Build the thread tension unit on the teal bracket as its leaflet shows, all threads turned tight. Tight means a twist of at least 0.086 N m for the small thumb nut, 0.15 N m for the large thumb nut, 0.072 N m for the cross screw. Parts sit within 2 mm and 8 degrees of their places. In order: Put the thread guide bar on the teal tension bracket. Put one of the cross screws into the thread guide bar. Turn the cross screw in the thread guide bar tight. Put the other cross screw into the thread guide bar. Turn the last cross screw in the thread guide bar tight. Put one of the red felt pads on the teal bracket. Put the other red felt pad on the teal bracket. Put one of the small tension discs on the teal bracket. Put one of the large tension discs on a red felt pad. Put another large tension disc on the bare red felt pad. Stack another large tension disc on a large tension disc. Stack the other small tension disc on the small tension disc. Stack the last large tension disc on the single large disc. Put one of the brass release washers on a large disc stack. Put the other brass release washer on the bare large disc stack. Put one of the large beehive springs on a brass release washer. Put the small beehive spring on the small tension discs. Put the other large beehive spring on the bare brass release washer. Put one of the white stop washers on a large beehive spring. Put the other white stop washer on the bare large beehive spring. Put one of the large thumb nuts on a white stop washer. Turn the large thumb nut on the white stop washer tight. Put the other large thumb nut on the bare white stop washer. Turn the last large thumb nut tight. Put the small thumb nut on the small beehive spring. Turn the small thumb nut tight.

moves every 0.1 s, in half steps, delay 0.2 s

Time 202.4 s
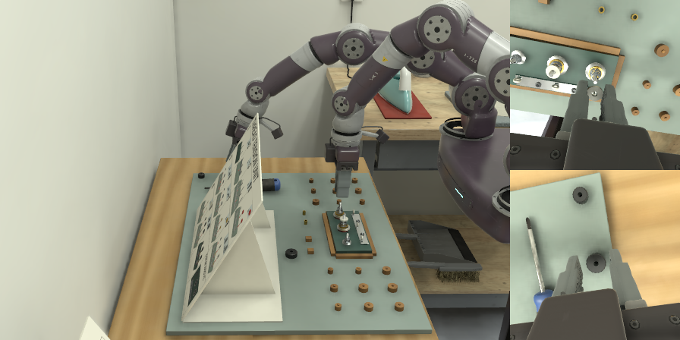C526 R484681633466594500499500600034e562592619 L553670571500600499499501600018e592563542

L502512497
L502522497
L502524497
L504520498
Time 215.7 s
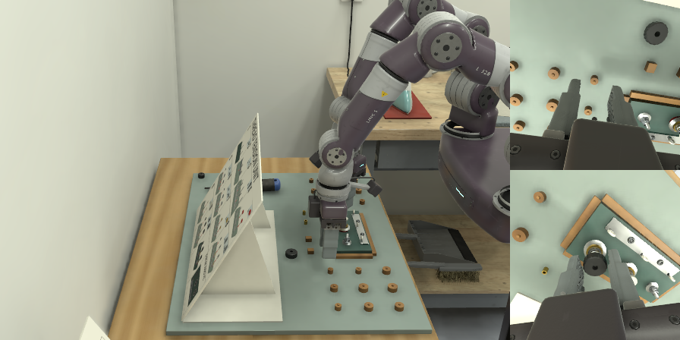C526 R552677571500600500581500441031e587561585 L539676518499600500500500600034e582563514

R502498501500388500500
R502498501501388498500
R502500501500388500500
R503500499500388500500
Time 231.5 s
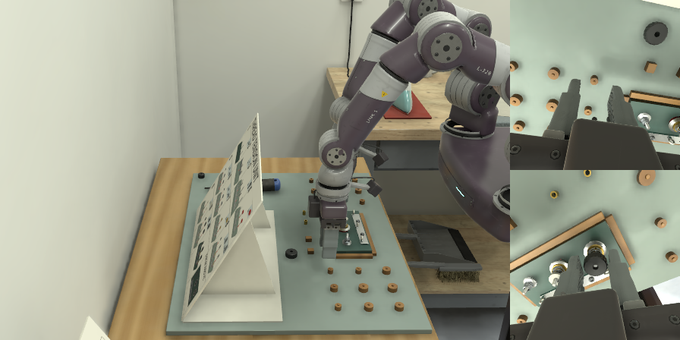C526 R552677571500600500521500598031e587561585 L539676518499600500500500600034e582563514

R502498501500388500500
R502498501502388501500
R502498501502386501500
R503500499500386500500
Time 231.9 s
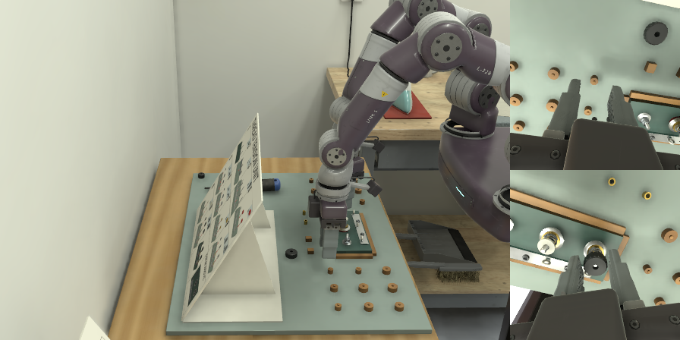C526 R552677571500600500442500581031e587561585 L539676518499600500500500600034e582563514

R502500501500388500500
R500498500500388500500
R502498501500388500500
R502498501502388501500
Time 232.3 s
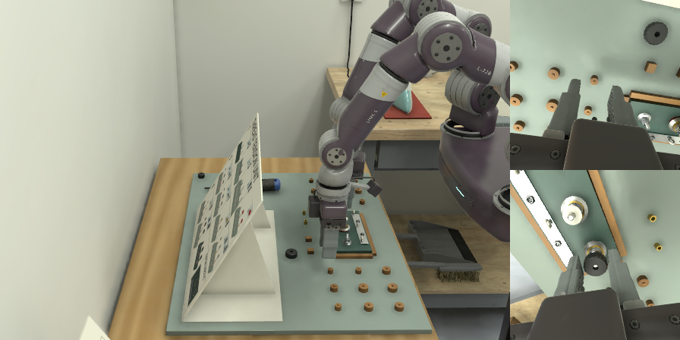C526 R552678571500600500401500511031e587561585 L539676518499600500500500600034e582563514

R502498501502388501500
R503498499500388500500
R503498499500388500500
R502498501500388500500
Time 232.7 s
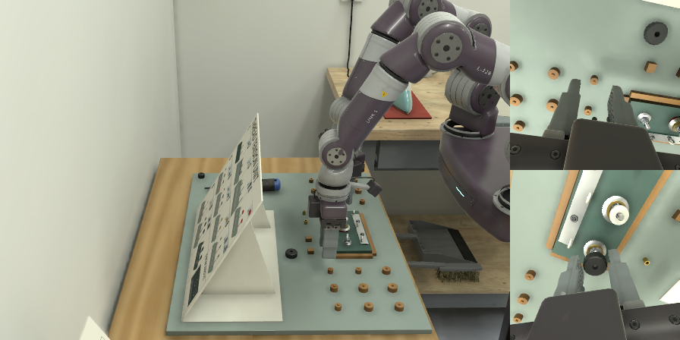C526 R552677571500600500425500434031e587561585 L539676518499600500500500600034e582563514

R502498501500386500500
R502500501500396500500
R502500501500434500500
hold
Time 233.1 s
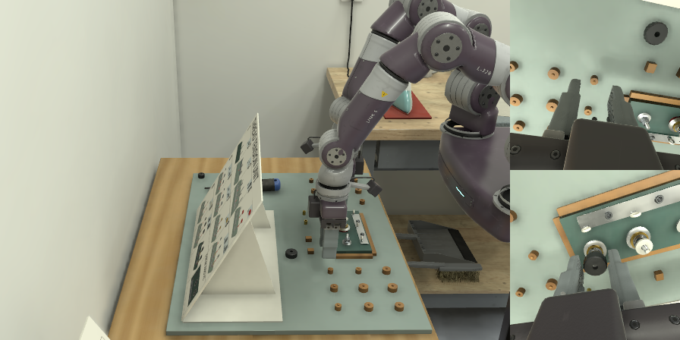C526 R552677571500600500499500400031e587561585 L539676518499600500500500600034e582563514

hold
R502498501499500502486
hold
hold
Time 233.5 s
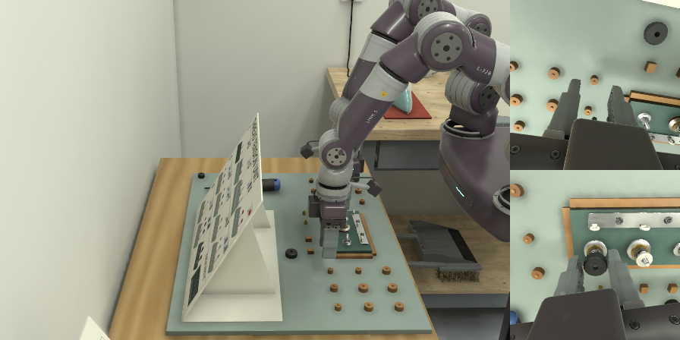C526 R552678571500600500518500402031e587561585 L539676518499600500500500600034e582563514

hold
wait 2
R503498499500548500490
R503498499500594500500
R503498499500612500500
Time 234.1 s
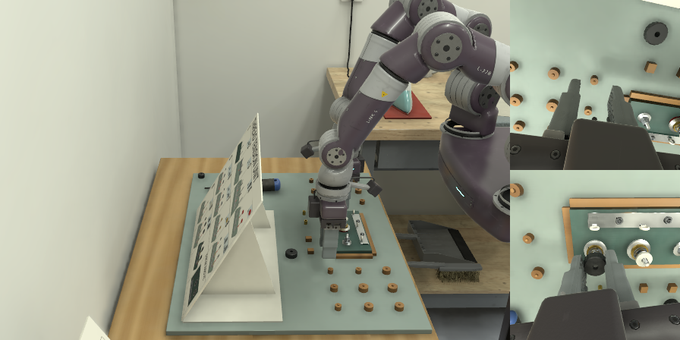C526 R552678571499600500514500401025e587561585 L539676518499600500500500600034e582563514

R503498499500612500500
R503498499500612500500
R503498499498612499500
R503498499497612501500
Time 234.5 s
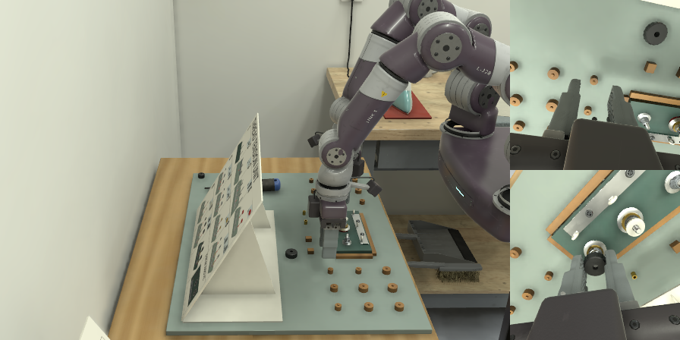C526 R552678571500600501438500422025e587561585 L539676518499600500500500600034e582563514

R503498499500612500500
R503498499500614500500
R503498499500614500500
R501498498500614500500
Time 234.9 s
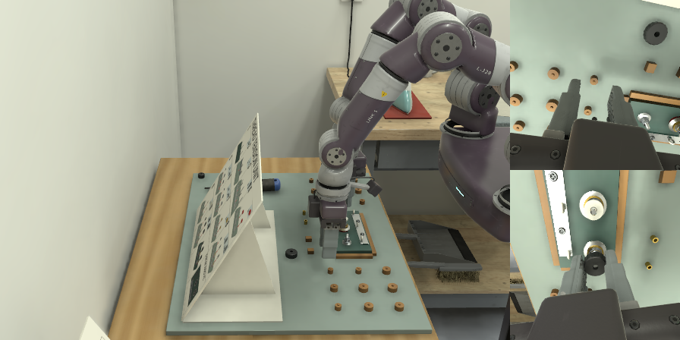C526 R552678571500600500400500494025e587561585 L539676518499600500500500600034e582563514

R501498498499612502500
R501498498499612502500
R500498500499612502500
R500498500500612500500
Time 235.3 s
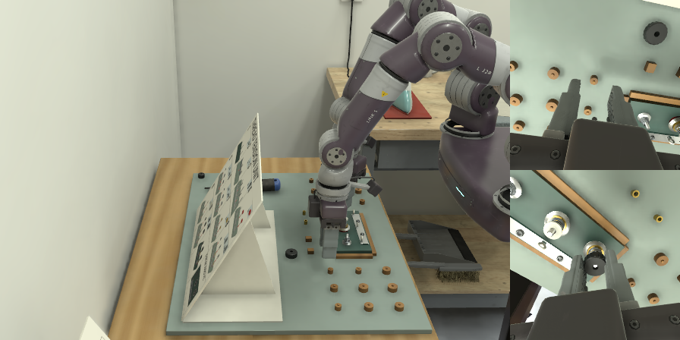C526 R552678571500600500429499570025e587562585 L539676518499600500500500600034e582563514

R500498500500612500500
R500498500499614502500
R500498500499612502500
R500498500499612502500
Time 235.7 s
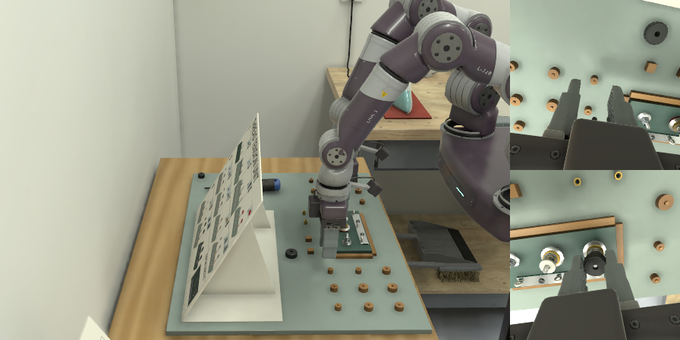C526 R552678571500600501504499600025e587562585 L539676518499600500500500600034e582563514

R500498500499614502500
R502498501499614502500
R502498501499614502500
R502498501499612502500
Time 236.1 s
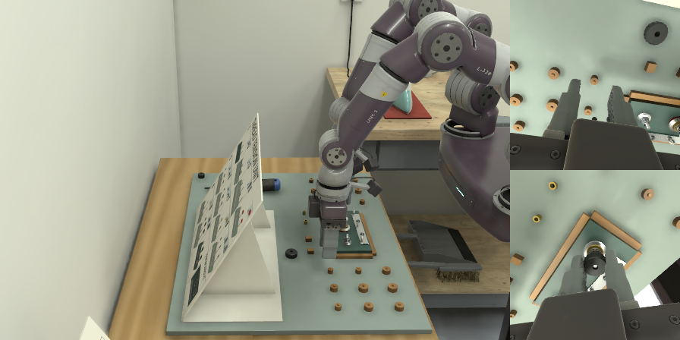C526 R552678571500600501577499564025e587562585 L539676518499600500500500600034e582563514

R502498501499612502500
R502498501499614502500
R502498501499612502500
R502498501500612500500
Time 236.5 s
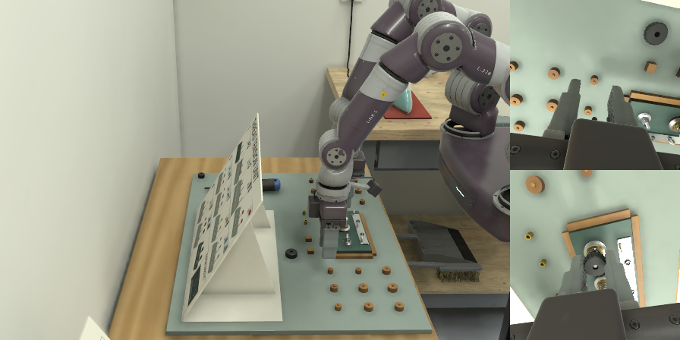C526 R552678571500600500599500485025e587562585 L539676518499600500500500600034e582563514

R502498501500606500510
R502498501500566500507
R502498501500524500500
hold
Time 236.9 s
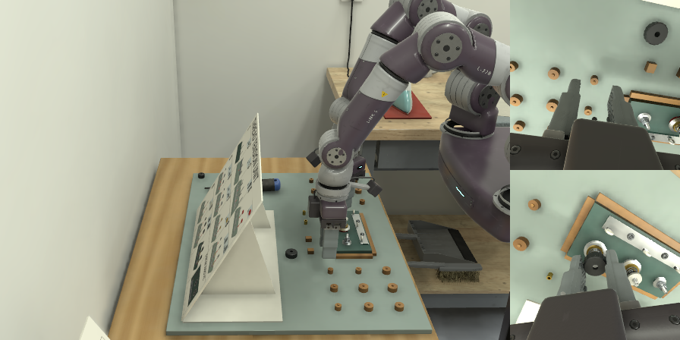C526 R552678571500600500560500420034e587562585 L539676518499600500500500600034e582563514

hold
hold
R503498499500454500500
R503498499500408500500
R502498501502388501500
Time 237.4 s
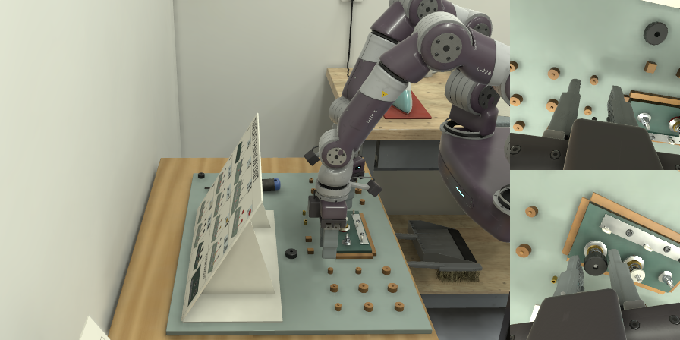C526 R552678571500600500560500420032e587562585 L539676518499600500500500600034e582563514

R502498501500386500500
R502498501500386500500
R502500501500388500500
R502500501500386500500
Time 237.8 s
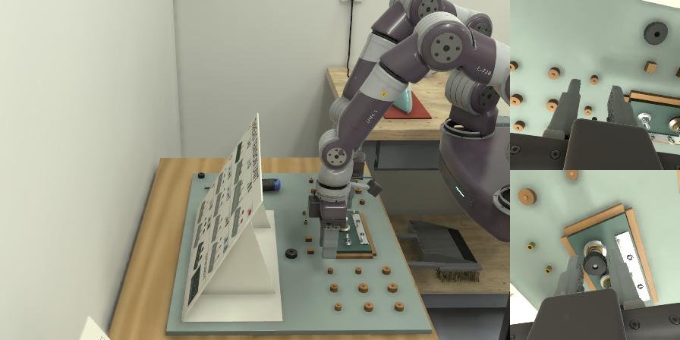C526 R552678571500600500599500489032e587562585 L539676518499600500500500600034e582563514

R502498501500386500500
R502498501500388500500
R503498499500388500500
R503498499500386500500
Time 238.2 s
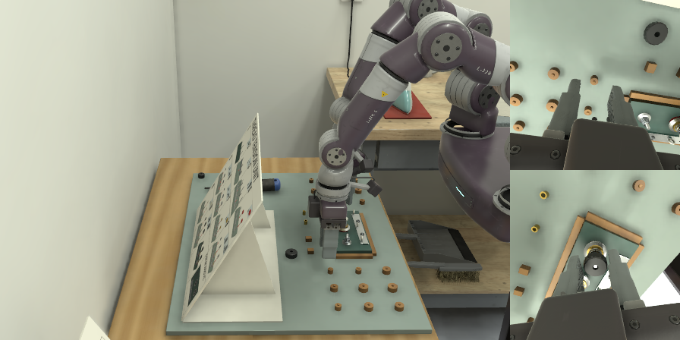C526 R552678571500600500575500566032e587562585 L539676518499600500500500600034e582563514

R502498501500386500500
R502498501500388500500
R500498500500388500500
R500498500502388501500
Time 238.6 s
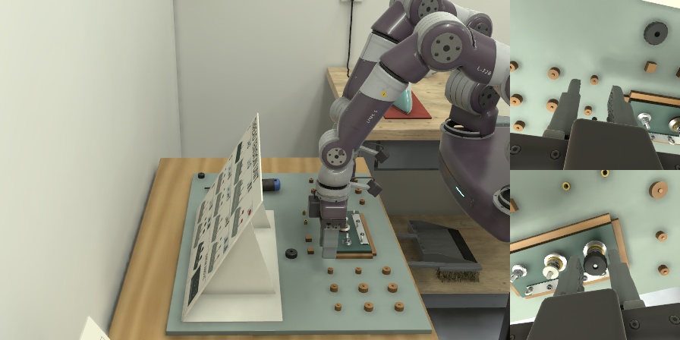C526 R552678571500600500500500600032e588562585 L539676518499600500500500600034e582563514

R502500501502386501500
R503500499500388500500
R502498501500386500500
R502498501502388501500
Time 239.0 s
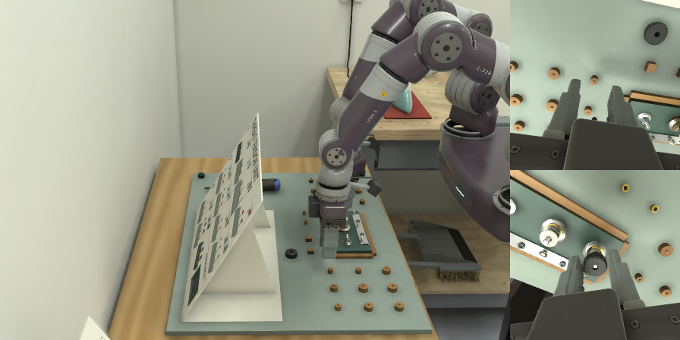C526 R552678571500600500426500567032e588562585 L539676518499600500500500600034e582563514

R502498501502394501500
R503498499500434500500
R502498501500476500500
hold
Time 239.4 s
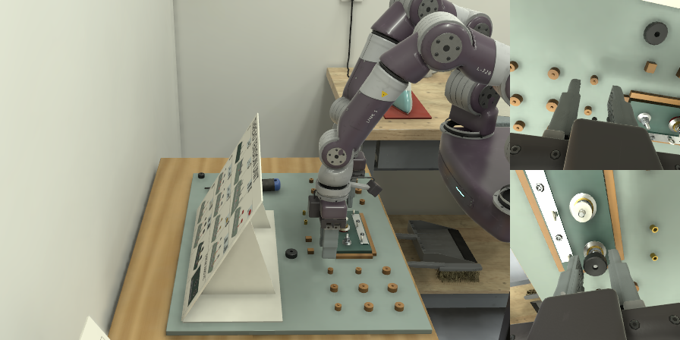C526 R552678571500600500400500496032e588562585 L539676518499600500500500600034e582563514

R502498501500500500486
hold
hold
hold
